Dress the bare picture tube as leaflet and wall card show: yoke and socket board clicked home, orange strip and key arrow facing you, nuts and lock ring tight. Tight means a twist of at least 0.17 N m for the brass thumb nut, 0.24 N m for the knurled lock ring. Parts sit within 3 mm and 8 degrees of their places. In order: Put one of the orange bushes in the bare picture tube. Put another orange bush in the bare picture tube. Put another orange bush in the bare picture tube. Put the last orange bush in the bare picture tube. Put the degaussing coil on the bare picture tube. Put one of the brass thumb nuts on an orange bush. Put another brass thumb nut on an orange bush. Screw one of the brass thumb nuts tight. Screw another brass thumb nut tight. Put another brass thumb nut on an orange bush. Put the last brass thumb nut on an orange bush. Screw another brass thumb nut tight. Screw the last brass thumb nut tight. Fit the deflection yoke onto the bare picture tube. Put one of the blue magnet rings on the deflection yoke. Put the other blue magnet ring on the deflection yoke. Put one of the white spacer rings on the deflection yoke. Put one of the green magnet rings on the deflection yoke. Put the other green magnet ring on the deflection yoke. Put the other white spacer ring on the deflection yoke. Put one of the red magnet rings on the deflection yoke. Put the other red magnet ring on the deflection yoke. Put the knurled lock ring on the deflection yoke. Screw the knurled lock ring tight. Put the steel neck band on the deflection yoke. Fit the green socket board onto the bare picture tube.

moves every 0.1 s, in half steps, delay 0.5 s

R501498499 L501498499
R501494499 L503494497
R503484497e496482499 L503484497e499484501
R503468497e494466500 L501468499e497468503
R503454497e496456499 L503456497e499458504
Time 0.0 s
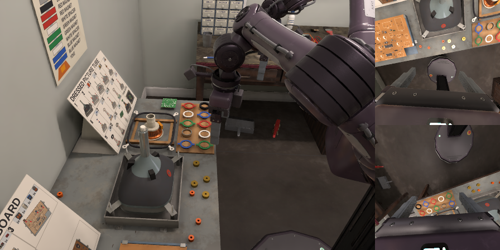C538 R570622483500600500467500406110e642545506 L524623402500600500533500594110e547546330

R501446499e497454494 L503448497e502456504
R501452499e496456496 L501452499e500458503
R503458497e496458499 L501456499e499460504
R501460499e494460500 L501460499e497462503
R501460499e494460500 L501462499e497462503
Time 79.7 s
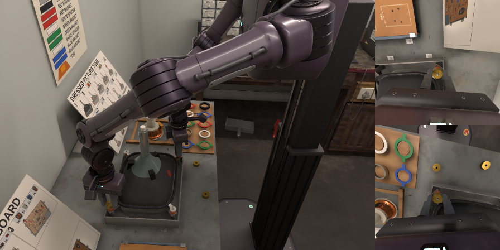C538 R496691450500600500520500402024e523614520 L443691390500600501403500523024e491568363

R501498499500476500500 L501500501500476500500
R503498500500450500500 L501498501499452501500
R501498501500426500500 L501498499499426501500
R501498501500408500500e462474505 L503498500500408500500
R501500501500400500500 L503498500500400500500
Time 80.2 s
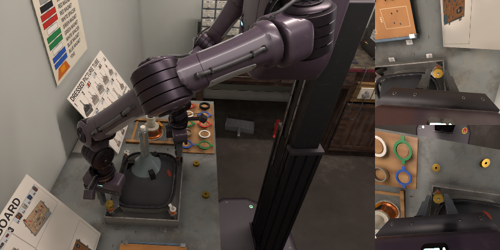C538 R496690450500600500519500402033e524614519 L444690390500600501403500523033e491568363

R501500501500400500500 L504498501499398499500
R501498501500400500500 L503498500499398499500
R501498501500400500500 L501498501500398500500
R503498500500398500500 L503498503500398500500
R503498500500398500500 L503498500500400500500
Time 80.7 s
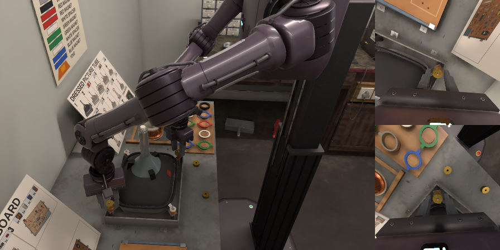C538 R496690450500600500573500432033e518610520 L444690390500600500408500461033e493572361

R501498501501400499500 L503498500500400500500
R500498500501400499500 L504498501500398500500
R500498500499400499500 L503498503500398500500
R503498500499398499500e470468494 L501498501499398499500
R501498501500398500500 L501498501499400499500
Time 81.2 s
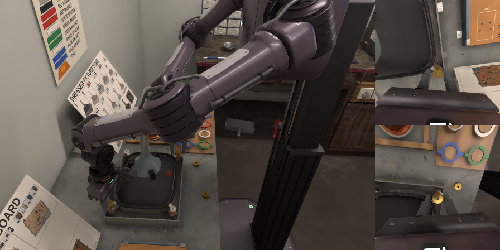C538 R496690450499600500595500532033e508602521 L444690390500600500491500400033e497580359

R501498501500400500500 L503498503500400500500
R504500501500400500500 L504498501500398500500
R503498500500398500500 L501498501500398500500
R503498500500398500500 L501498501499398499500
R501498501499400499500 L501498501499398499500
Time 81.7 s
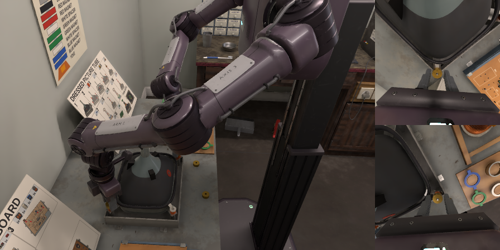C538 R495690450500600501526499596033e500595519 L444690390500600500578500437033e501586358

R501498501499400499500 L503498503500398500500
R501498501500398500500 L503498503500398500500e504514507
R503500500500398500500e475462474 L503498500500400500500
R503498500500400500500 L500496500500400500500
R501498501500400500500 L501498501500398500500
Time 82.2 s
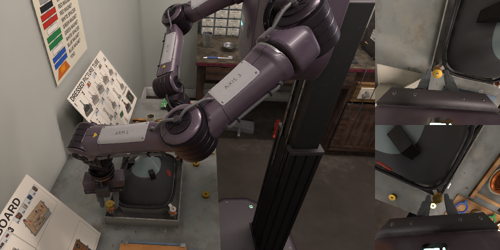C538 R496690450500600500435500576033e494587516 L444690390500600500595500530033e505592359

R503500503500402500500 L504498501499402499500
R503498503500418500500 L504498501499418499500
R501498501500440500500 L501498501500438500500
R501498501500468500500 L501498501500466500500
hold
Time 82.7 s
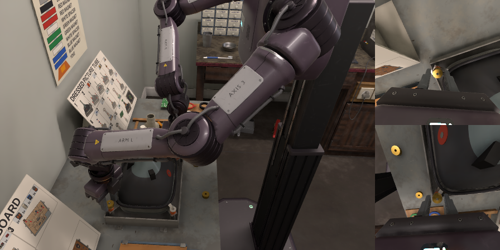C538 R496690450500600500401500489033e488577509 L443690390500600501528499596033e508596360

hold
R501500501500500500482 L503498503500502500482
hold
hold
hold
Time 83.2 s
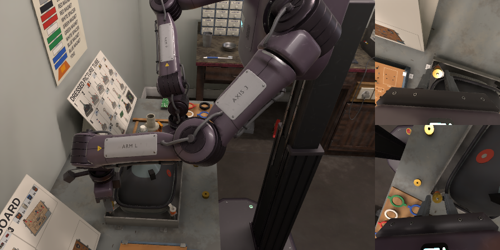C538 R496690450500600500417500445033e486572505 L444690390501600500481500598033e510599362

hold
hold
L501496501
hold
R501498501500500500490
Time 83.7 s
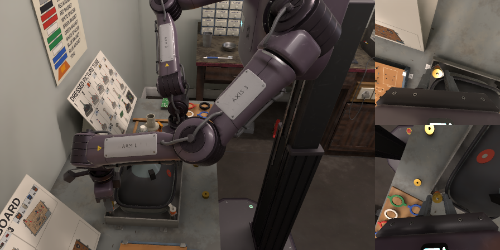C538 R496690450500600501417500445023e486572505 L444690391501600500482500598026e510599362

L501496501500500503490
hold
hold
L501496501500500500500
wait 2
R501498501500524500500 L501496501500524500500
R503498500500552500500 L501496501500550500500
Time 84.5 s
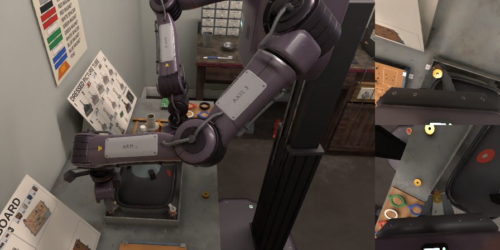C538 R496690450500600501417500445022e486572505 L444690390500600500482500598022e510599361

R503498500500576500500 L501496501500574500500
R503498500499592501500 L501496501500594500500
R500498500499600501500 L503496503501602501500
R500498500499602501500 L503496503501602501500
R500498500499602501500 L503496503501602501500
R500498500499600501500 L503496503500602500500
R500498500499600501500 L503496503500602500500
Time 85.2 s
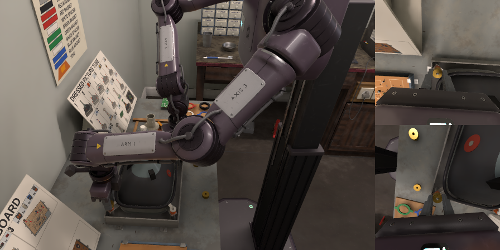C538 R496690450500600501403500477022e487576508 L444690390500600500516500599022e509597361

R500498500499602501500 L503496503501602501500
R500498500499602501500 L504496504501602501500e482476502
R500498500499602501500 L504496504500602503500
R499498501500600503500 L504496504500602503500
R499498501500600503500 L504496504500602500500
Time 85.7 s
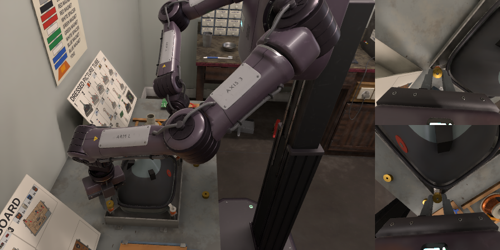C538 R496691450500600501433500574022e494587516 L444690390501600500595499532022e504591359

R500498503500602503500e520522505 L504496504500602500500
R500498503499602501500 L504496504500602500500
R500498503500600500500 L506496503500602500500
R500498503500600500500 L506496503500602500500
R500498503501602501500 L506496503500600500500
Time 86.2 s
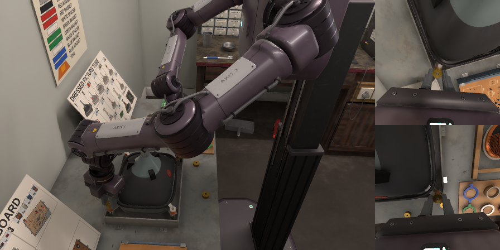C538 R496691450500600500523500597022e501596520 L443690390500600500579500439022e501585358

R500498503501602501500 L506496503500602500500
R500498503499600501500 L506496503500602500500
R500496503499602501500 L506496503500602500500
R501496501501602501500 L504496501500602500500
R501498501501602501500 L504496501500602500500
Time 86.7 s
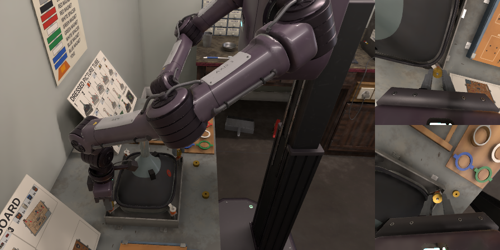C538 R496691450500600500594500535022e509603521 L443690390500600500494500400022e497580359

R501498501499604501500e524520495 L504496501500606500500
R503498503500600500490 L504496501500602500490e482472519
R501498501500584500500 L503496503500584500500
R501498501500562500500 L503496503500562500500
R503498503499536501500 L504496501500534500500
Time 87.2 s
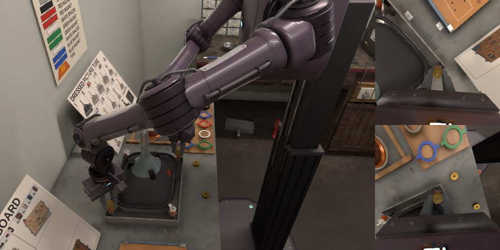C538 R496691450500600501582500443024e517610520 L444690390500600500414500448024e494573361

L504496501500514500500
hold
hold
hold
hold
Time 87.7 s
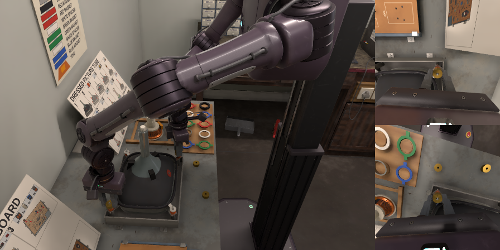C538 R496690450500600500521500402023e523614519 L443690390500600500402500521023e491568364

R501500501500502500515 L504496501500502500515
hold
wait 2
R501498501500500500500 L501498501500500500500
hold
R503498500
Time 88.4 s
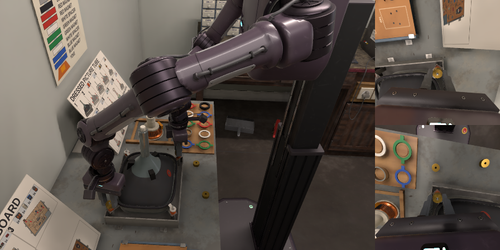C538 R496690450500600500519500402023e523614520 L444690390500600500403500524030e491568364

L503498500
hold
hold
hold
R501494501 L501494501
R501488501 L501488501
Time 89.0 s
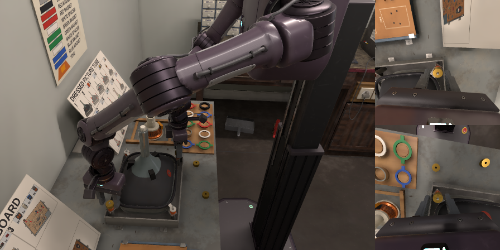C538 R496690450500600500518500402038e523614520 L444690390500600500403500524038e491568364

R500480500e483488498 L503478500
R503474500500496500500e466478501 L503470500500496500503
R506474503500478500500e459472506 L510460501500478500500
R510480504500454500500e456468508 L526456502500454500500
R519484504500432500500e447456510 L553458505500432500500
R530488503500418500500e437444509 L578468507500418500500
R534496507501412499500e439442506 L589478510500412500500
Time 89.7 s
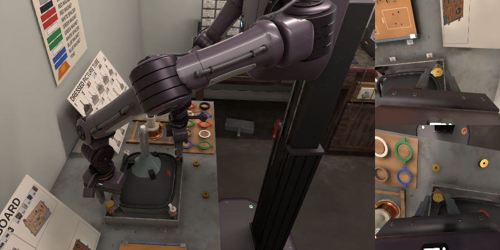C538 R496687450500600500519500402038e520612520 L444687390500600500403500524038e491565362

R536502509501410499500e462460503 L594490511499410499500
R534510507500410500500e482478502 L595498512499410499500
R533516506499412499500 L594504514501410499500
R530520506500410497500 L592508515501410499500
R527522506500410500500 L592512515499410499500
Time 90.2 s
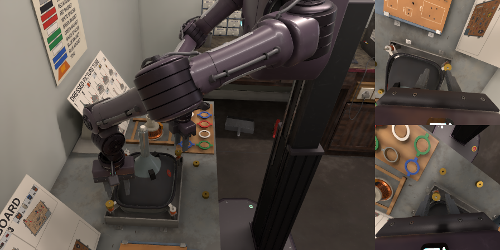C538 R500683450499600500563500422038e508602523 L454678391500600500403500475041e496562350

R523526505500410500500 L592514515499410499500
R519530504500410500500e482484484 L591518517500410500500
R513532504500410500500e480482481 L590522521500410500500
R513532504500412500500e481484479 L588526523500410500500
R510528504500420500500 L586530526500410500500
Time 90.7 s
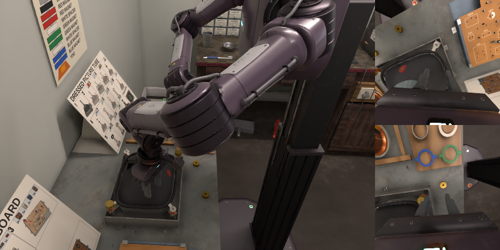C538 R509687452500600500600500507038e502595523 L482678395500600501464500407041e509569337

R504524501500430500500 L582534527499410499500e519544509
R503518503499450499500 L575540537500410500500e516550518
R501510501497470500500 L564546543500410500500e519558526
R501504501 L537546546500418500500
R501500501500498500500 L510542545500432500500
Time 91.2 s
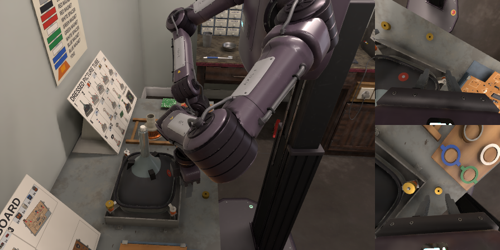C538 R513696453500600501561499580038e497591517 L507684400500600500548501412041e517580334

L495530534500452500500
L491514522500470500500
L493504510500486500500
hold
hold
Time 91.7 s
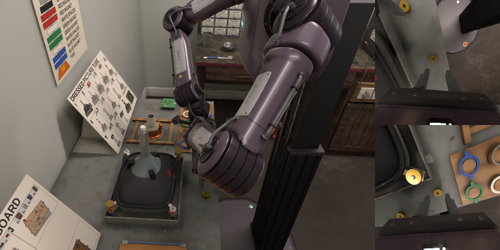C538 R513700453500600500531500595038e495590514 L522696411500600500597500476041e522595342

hold
hold
L501500499
hold
hold
hold
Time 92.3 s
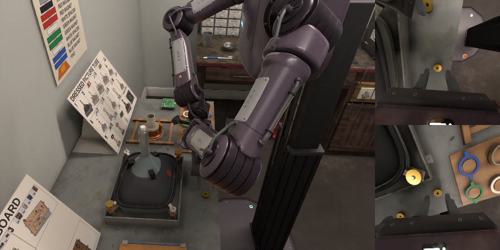C538 R513700453500600500531500595038e495590514 L521699415500600500600500495041e522598344

R501508501 L500508500
R503516503 L500516500
R503520503 L501518501
R501518501 L503518500
R501520501 L503522500
R503522500 L501524501
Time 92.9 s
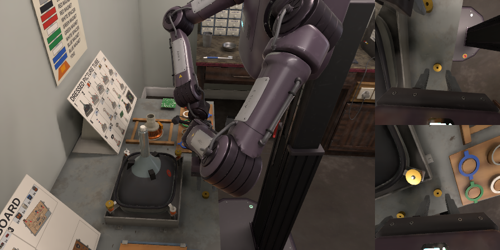C538 R513700453500600500531500595038e496590514 L520700414500600500600500495041e522598344

R501520501 L501520501
R501514501 L501514501
R501506501
hold
R501500501500498500478 L501498501500500500475
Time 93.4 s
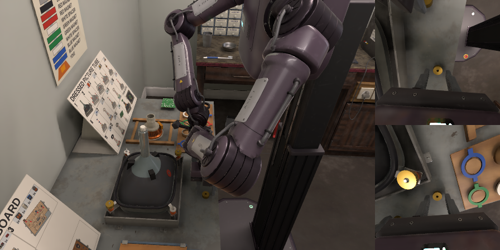C538 R513706453500600500531500595038e497593513 L520706414500600500600500495041e523599346

hold
hold
hold
hold
hold
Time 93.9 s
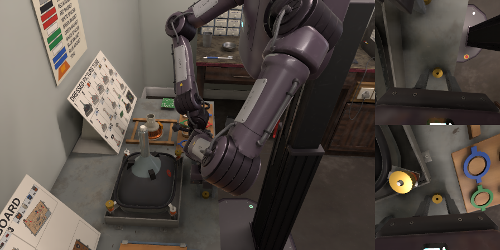C538 R514709453500600500531500595038e498594512 L521708414500600500600500495041e523600347

hold
L501500501500500500492
R503498500500500500490
hold
hold
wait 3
